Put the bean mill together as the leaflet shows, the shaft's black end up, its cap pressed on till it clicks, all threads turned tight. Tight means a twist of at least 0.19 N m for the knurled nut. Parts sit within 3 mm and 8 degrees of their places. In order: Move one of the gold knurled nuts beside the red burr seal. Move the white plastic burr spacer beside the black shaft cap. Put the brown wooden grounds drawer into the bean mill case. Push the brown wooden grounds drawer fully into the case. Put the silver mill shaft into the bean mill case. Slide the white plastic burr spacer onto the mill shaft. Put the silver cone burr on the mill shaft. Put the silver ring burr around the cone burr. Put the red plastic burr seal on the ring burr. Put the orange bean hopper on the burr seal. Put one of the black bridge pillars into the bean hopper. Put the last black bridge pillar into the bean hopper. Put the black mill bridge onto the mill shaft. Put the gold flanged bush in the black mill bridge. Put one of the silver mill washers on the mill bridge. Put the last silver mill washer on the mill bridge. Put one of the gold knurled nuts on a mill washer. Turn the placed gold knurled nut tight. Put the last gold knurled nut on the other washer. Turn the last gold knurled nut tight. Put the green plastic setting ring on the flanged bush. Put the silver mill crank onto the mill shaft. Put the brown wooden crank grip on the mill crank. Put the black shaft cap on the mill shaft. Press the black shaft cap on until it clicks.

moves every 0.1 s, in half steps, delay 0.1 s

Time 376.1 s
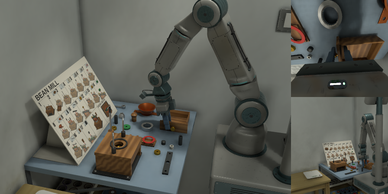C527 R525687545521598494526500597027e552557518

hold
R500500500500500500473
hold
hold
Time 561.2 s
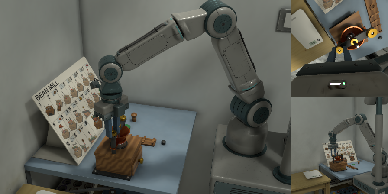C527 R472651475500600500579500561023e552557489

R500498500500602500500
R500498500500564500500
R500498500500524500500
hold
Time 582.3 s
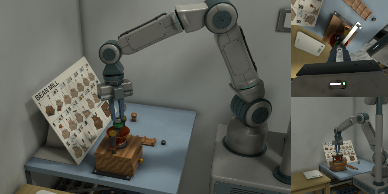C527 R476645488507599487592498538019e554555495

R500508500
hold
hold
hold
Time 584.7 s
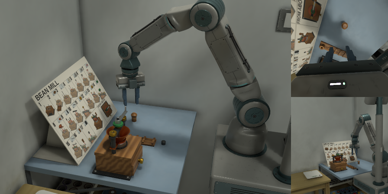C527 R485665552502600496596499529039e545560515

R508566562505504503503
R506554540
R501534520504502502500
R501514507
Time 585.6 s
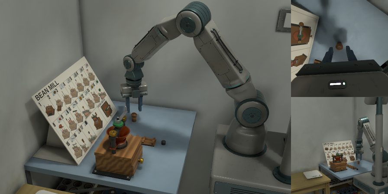C527 R487679564500600500597500526042e539565520

R500518497
R500536497
R499538498
R500528500
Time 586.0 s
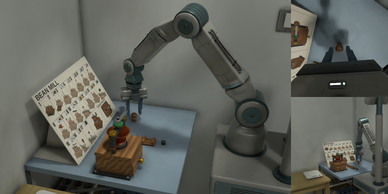C527 R487685564500600500597500526042e536567521

R500516500
hold
hold
hold
R500498500500500500460
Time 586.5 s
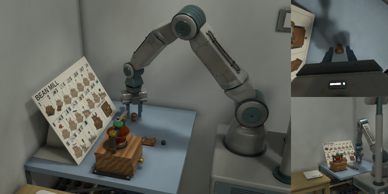C527 R487687564500600500597500526042e535568521

R500500500500500500460
R500500500500500500460
hold
R500486494497502500500
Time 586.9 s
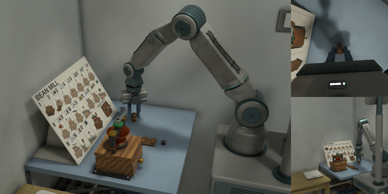C527 R487687564500600500597500526027e535568521

R498458483497506500500
R495434467498508501500
R497422450497510500500
R496420440497510500500
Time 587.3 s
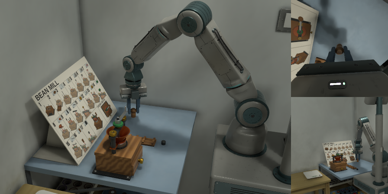C527 R486675557500600498598501521027e542562516

R495420436499508498500
R493422434499506498500
R491426431497508500500
R492428430497508500500
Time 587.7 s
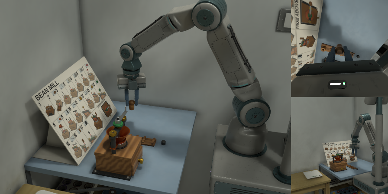C527 R485658543500600497599501515027e552555508

R493428427497508500500
R493430424497508500500
R493432424497508500500
R493438424497508500500
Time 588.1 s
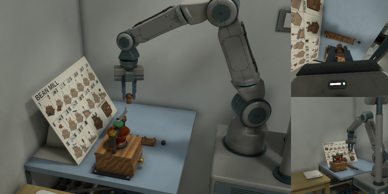C527 R483641525500600495600501508027e561551504

R493446424497510500500
R493466434497510500500
R495490454497510500500
R496504474497508500500
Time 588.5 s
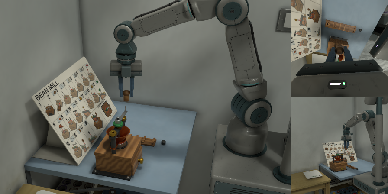C527 R481635513499600494600501501027e565550502

hold
hold
hold
R499502493
R498502486
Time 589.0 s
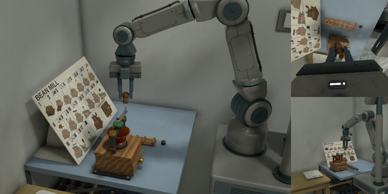C527 R481635512499600493600501500027e564550501

R500502487
R501504492498500501500
R500510497
R500516500
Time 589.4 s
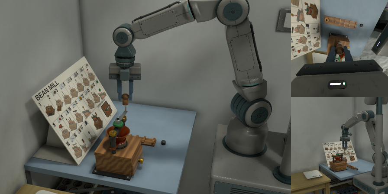C527 R481636509499600493600501500027e564550501

R498516501
R500512500
hold
R501502502
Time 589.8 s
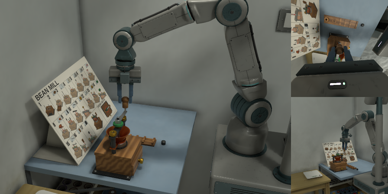C527 R481639509499600493600501500027e564551501

hold
hold
hold
R500516500503500500500
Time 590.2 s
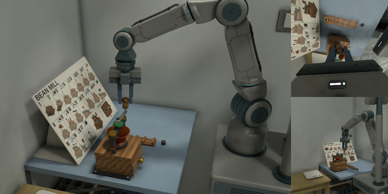C527 R481639509499600492600501500027e564551501

R499528498
R499522498
hold
hold
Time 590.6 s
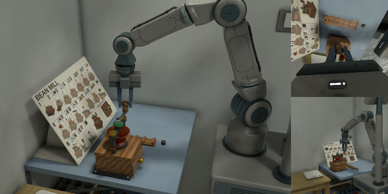C527 R481643509499600494600501500027e562551500

R502502499500500500510
hold
hold
hold
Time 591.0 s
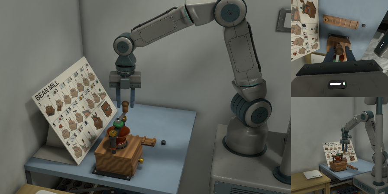C527 R481643509499600494600501500037e562551500

R501480502499494498500
R504446502499482498500
R514430504497470500500
R525438505494462500500
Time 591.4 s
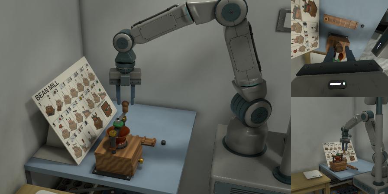C527 R482636509500600493600501509037e566550501

R536466508494458500500
R545500512496456498500
R553532515496454495500
R556558515496454495500
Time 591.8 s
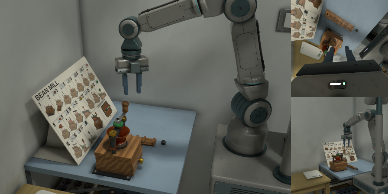C527 R490631511503599490592501539037e572548504

R558576516496456495497
R557584514497458497500
R553588515497462497500
R550590515497462497500
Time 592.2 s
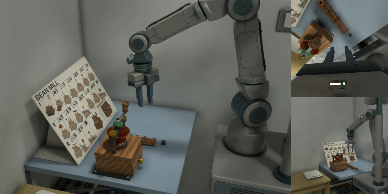C527 R502648514509599489575501567034e572548505

R547592515497462497500
R546594513497462497500
R543594513499462496500e449516493
R537592513499460496500
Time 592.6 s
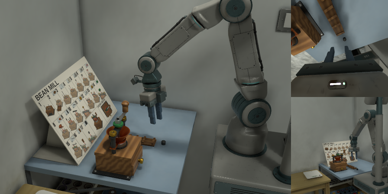C527 R513668517515598490553501585034e564550505

R528580511499460496500
R519560507499466496500
R510534502500476497500
R503514500
